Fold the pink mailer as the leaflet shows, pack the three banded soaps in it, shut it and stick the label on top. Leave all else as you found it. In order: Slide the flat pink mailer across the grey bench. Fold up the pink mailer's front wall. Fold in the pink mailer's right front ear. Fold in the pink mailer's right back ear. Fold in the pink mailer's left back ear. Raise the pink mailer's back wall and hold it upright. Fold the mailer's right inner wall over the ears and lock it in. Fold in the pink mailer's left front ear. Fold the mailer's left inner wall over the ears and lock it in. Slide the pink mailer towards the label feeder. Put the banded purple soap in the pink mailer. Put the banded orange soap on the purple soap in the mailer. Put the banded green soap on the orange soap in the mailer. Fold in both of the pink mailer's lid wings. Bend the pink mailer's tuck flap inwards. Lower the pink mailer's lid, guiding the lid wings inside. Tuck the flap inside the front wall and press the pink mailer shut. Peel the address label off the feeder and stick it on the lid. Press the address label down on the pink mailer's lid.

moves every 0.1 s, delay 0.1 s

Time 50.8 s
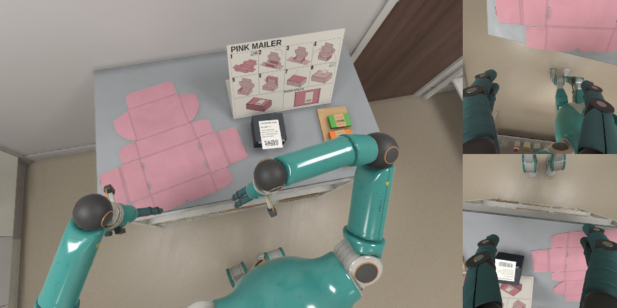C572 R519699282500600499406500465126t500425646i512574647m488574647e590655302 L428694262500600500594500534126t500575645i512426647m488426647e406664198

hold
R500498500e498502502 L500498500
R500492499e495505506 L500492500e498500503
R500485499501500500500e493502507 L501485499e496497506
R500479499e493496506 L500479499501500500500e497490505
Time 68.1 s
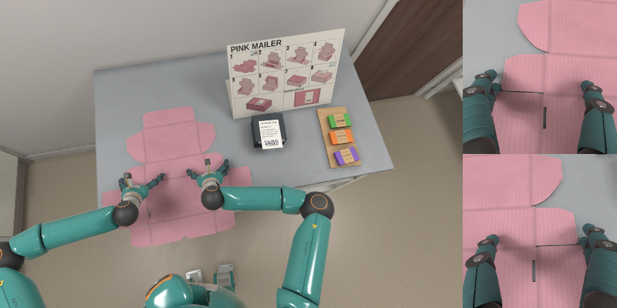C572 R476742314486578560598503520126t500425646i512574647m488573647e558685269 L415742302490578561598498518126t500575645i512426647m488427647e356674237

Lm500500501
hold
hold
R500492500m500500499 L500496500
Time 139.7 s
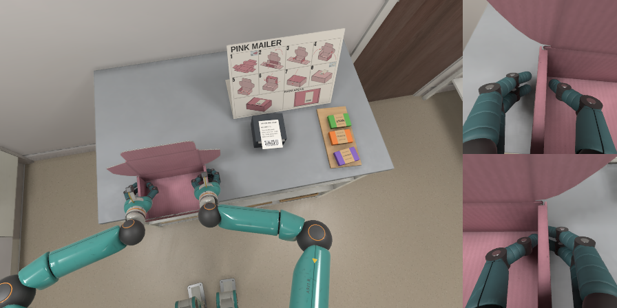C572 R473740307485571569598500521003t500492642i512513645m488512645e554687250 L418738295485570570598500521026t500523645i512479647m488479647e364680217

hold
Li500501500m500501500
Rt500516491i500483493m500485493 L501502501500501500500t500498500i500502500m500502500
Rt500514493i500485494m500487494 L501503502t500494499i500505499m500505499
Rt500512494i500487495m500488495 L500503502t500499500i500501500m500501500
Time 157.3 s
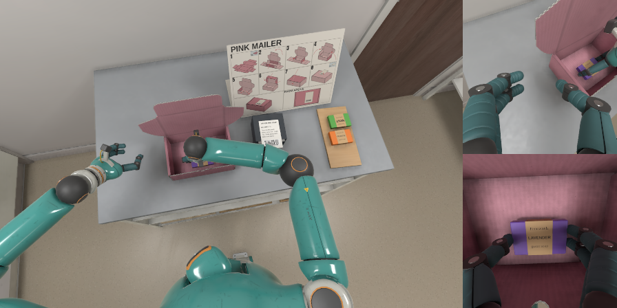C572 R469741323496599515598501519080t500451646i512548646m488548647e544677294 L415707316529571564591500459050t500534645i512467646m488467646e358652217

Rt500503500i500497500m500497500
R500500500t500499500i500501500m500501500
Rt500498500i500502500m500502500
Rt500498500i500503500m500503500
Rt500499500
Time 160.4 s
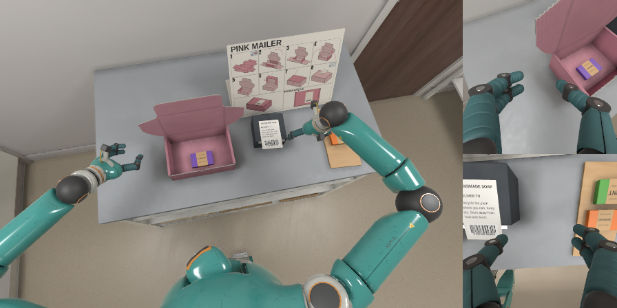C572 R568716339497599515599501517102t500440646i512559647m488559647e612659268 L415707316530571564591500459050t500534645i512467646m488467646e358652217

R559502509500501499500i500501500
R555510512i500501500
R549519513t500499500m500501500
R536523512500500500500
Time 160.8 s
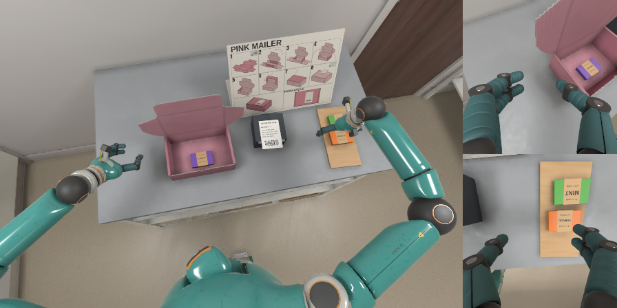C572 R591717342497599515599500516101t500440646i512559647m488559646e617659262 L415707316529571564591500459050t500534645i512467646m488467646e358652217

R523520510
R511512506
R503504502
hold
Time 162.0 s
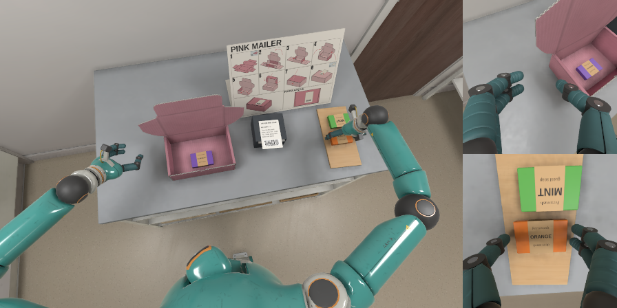C572 R607738347497599515599500516096t500443646i512556647m488556646e615668265 L415707316529571564591500459050t500534645i512467646m488467646e358652217

R500503500
Ri500501500m500499500
Rt500503500i500497500m500495500
Rt500501500i500496500m500497500
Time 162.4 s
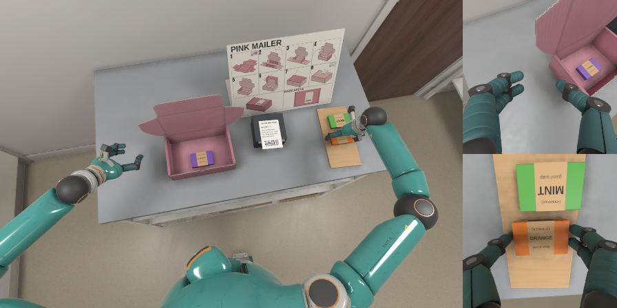C572 R607740347497599515599500516090t500446645i512554646m488552647e615669265 L415707316529571564591500459050t500534645i512467646m488467646e358652217

Ri500499500m500499500
Rt500505500i500496500m500496500
Rt500511500i500492500m500492500
Rt500515500i500489500m500488500
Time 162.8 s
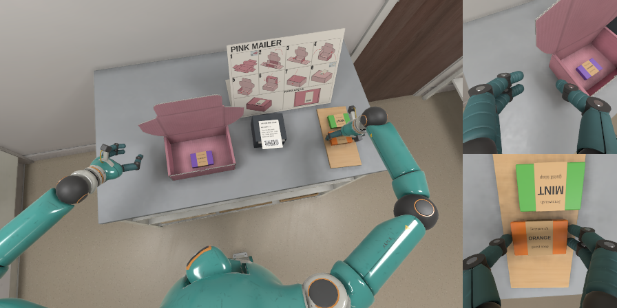C572 R607740347497599515599500516084t500449645i512550646m488549647e615669265 L415707316529571564591500459050t500534645i512467646m488467646e358652217

Rt500510500i500492500m500491500
Rt500510500i500492500m500491500
Rt500513500i500490500m500489500
Rt500514500
Rt500515499i500488500m500487499
R500498500
R500487500
R500475501
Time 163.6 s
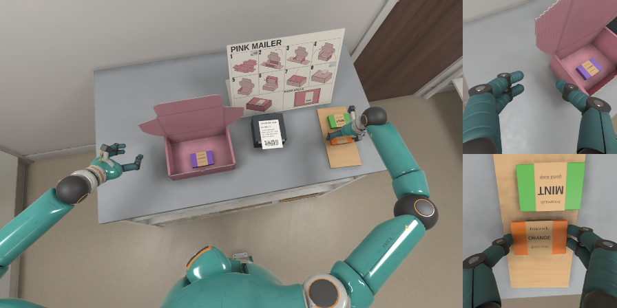C572 R607740347497599515599500516080t500451645i512548646m488547646e615669265 L415707316529571564591500459050t500534645i512467646m488467646e358652217

R500473500
R500478500
R500487500
hold
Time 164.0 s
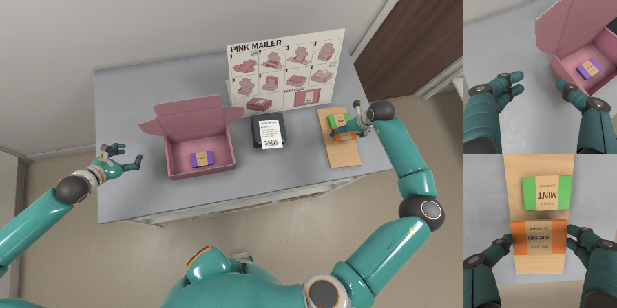C572 R607729347497599516599500516080t500450645i512548646m488547646e616664264 L415707316529571564591500459050t500534645i512467646m488467646e358652217

hold
hold
R494489497
R487478493e503485495
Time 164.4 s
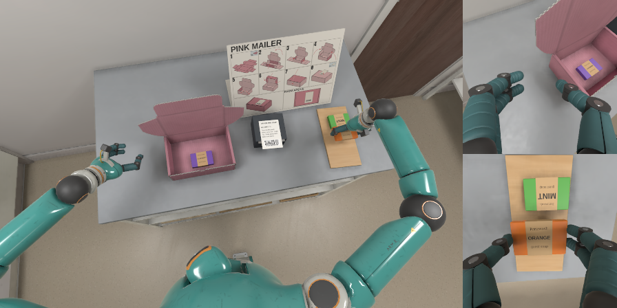C572 R607728347497599515599500516080t500450645i512548646m488547646e616664264 L415707316529571564591500459050t500534645i512467646m488467646e358652217

R476470490
R465471487
R454481488
R447493490
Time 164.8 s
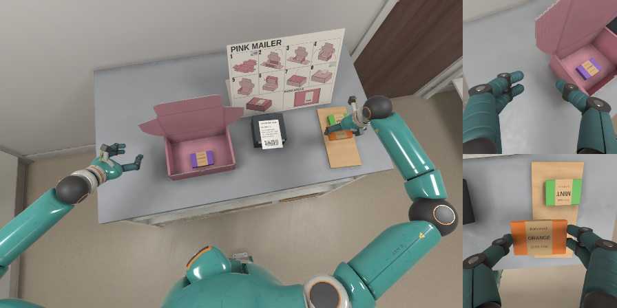C572 R594716342497599516599500516080t500450645i512548646m488547646e617658261 L415707316529571564591500459050t500534645i512467646m488467646e358652217

R442499490
R442500490500499500500
R441499490
R442500490
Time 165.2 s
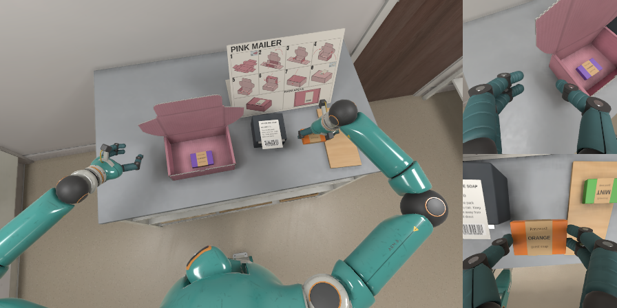C572 R568715338498599515599500517080t500450645i512548647m488547646e613658266 L415707316529571564591500459050t500534645i512467646m488467646e358652217

R442500490
R442500490500499501500e475503522
R442500490
R442499490
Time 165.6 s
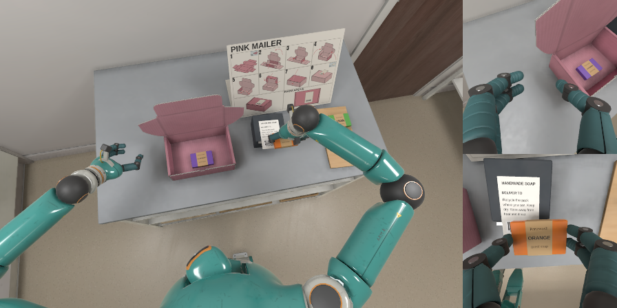C572 R546715334497599515599500517080t500450645i512548647m488547646e604661276 L415707316529571564591500459050t500534645i512467646m488467646e358652217

R442500490
R441499491
R441500491501499501500
R442500491
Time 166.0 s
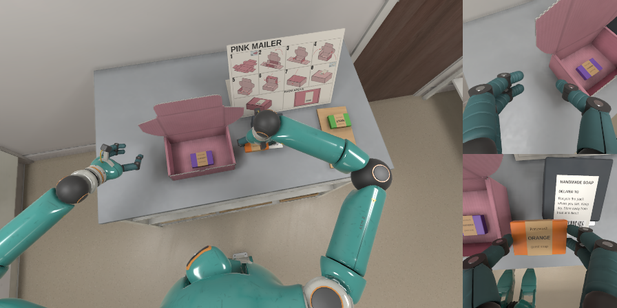C572 R516715330497599515598500518080t500450645i512548647m488547646e587663287 L415707316529571564591500459050t500534645i512467646m488467646e358652217

R442499491
R441499492
R443501492
R445504491501499500500
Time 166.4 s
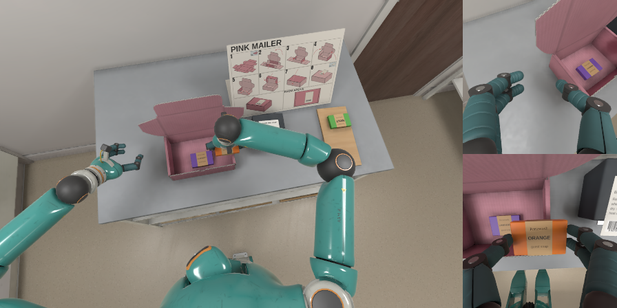C572 R490715326497599515598501518080t500450645i512548647m488547646e566664294 L415707316529571564591500459050t500534645i512467646m488467646e358652217

R454513492
R465524494
R478533496
R489535498
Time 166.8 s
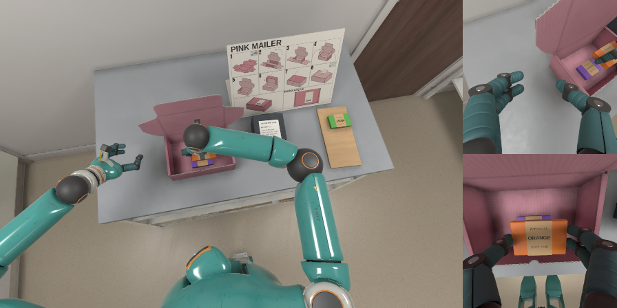C572 R471723323497599515598500519080t500450645i512548647m488547646e547667295 L415707316529571564591500459050t500534645i512467646m488467646e358652217

R496531499
R499525499
R500516500
R501509500
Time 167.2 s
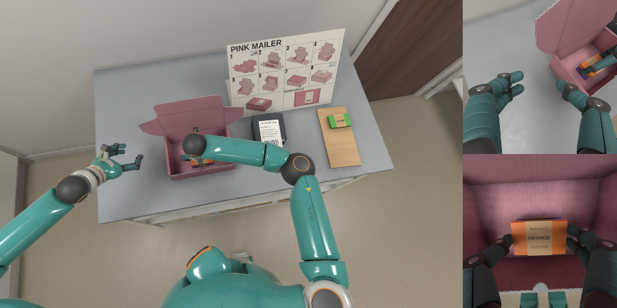C572 R469735323497599515598500519080t500450645i512548647m488547646e544674295 L415707316529571564591500459050t500534645i512467646m488467646e358652217

R500503500
R500501500t500511500i500492500m500491500
Rt500504500i500497500m500497500
Rt500499500i500501500m500501500
Rt500498500i500502500m500502500
Rt500498500i500503500m500503500
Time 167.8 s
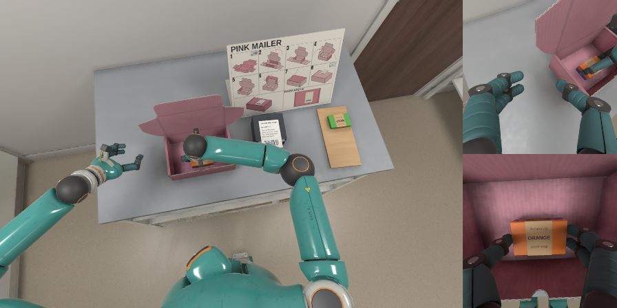C572 R469737323496599516598501519081t500450645i512548646m488547646e544676294 L415707316529571564591500459050t500534645i512467646m488467646e358652217

hold
Rt500499500
hold
Rt500497500i500503500m500503500
Rt500498500
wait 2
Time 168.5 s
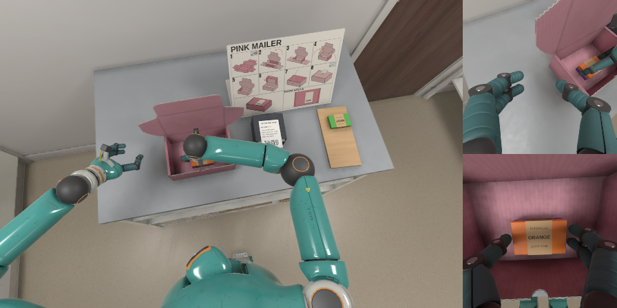C572 R469737323496599515598501519089t500446645i512552647m488551647e544676294 L415707316529571564591500459050t500534645i512467646m488467646e358652217

R500498500t500498500i500502500m500502500
R500486500m500502500
R501473500t500497500i500503500m500503500
R508462501t500497500i500503500m500504500
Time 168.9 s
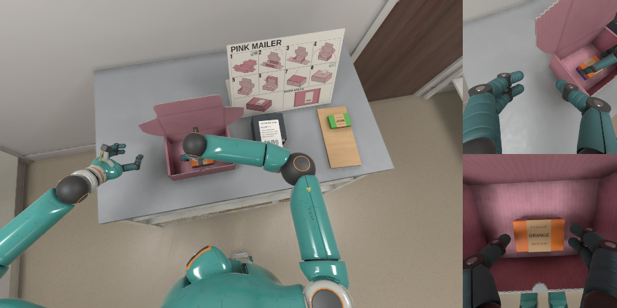C572 R470735323496599516598501519093t500444646i512554647m488554647e544674295 L415707316529571564591500459050t500534645i512467646m488467646e358652217

R518458502t500497500i500503500
R535467505t500497500i500503500m500503500
R551480508m500502500
R560492510499501499500
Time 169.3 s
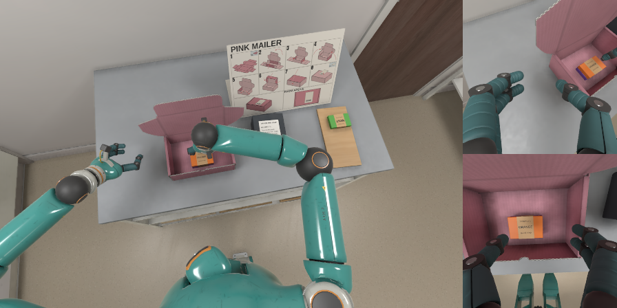C572 R481718324496599516598501519100t500441646i512558647m488558647e553666296 L415707316530571564591500459050t500534645i512467646m488467646e358652217

R561497512i500501500
R560500512499501500500i500501500m500501500
R560499512499501500500
R561499514
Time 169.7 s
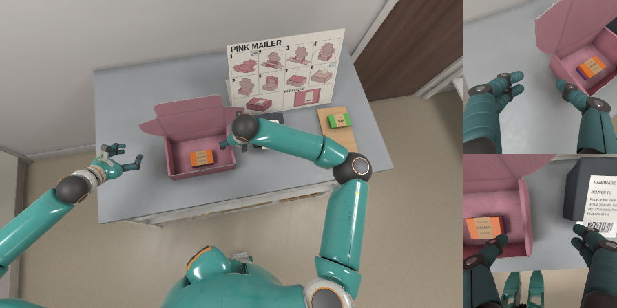C572 R505716329497599515598501518101t500440646i512559647m488558647e576664292 L415707316530571564591500459050t500534645i512467646m488467646e358652217

R560500516500501500500
R559500519
R558500521499501499500
R557500522499501499500
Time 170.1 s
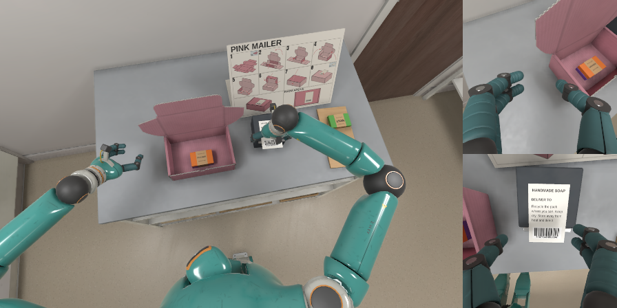C572 R535716337497599516599501517102t500440646i512559647m488559647e595663283 L415707316530571564591500459050t500534645i512467646m488467646e358652217

R557500522
R558500522500501500500
R558500522i500499500
R557501523
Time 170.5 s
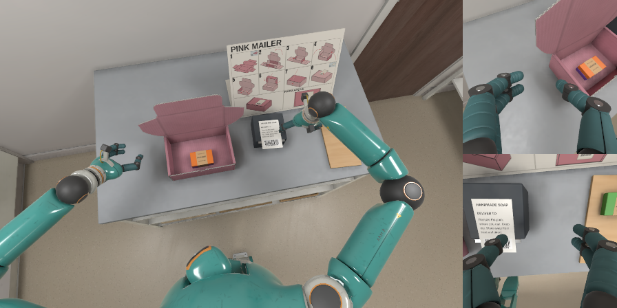C572 R561716346497599515599501515102t500440646i512559647m488559647e604661276 L415707316529571564591500459050t500534645i512467646m488467646e358652217

R557500523
R558500522500501499500
R557501522i500501500
R552510522
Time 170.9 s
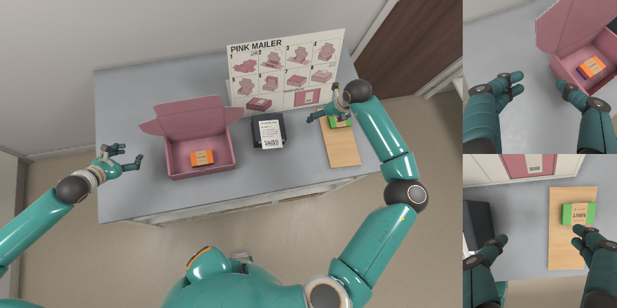C572 R584716355497599515599501515102t500440646i512558647m488559647e606662274 L415707316529571564591500459050t500534645i512467646m488467646e358652217

R547519521
R535523516
R523520511
R511512506
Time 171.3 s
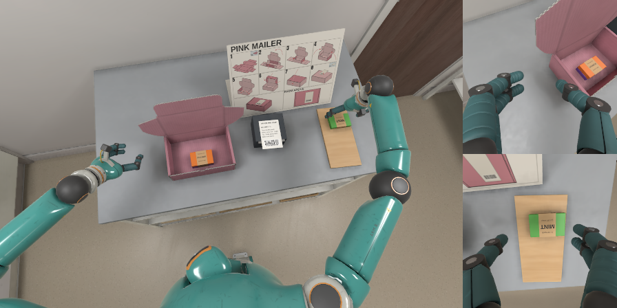C572 R605724364497599515599501514102t500440646i512559647m488559647e600666279 L415707316529571564591500459050t500534645i512467646m488467646e358652217

hold
hold
R500500500
R500502500
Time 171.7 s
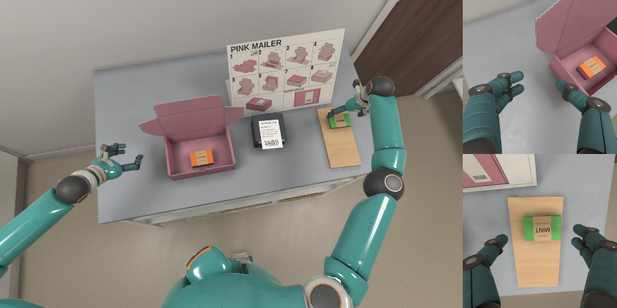C572 R607726365498599516599500514102t500440646i512559647m488559647e597667281 L415707316529571564591500459050t500534645i512467646m488467646e358652217

R501510501
R501518501499499500500
R501526501t500505500i500497500m500497500
R501528502500499500500t500503500
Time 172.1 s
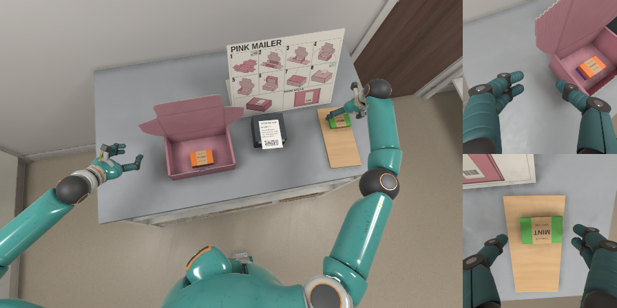C572 R607732365498599515599500515102t500440646i512559647m488559647e595670282 L415707316529571564591500459050t500534645i512467646m488467646e358652217

R501521501i500498500m500498500
R500512500t500506501i500495501m500495501
R500506500t500503500i500495500m500495500
R500503500
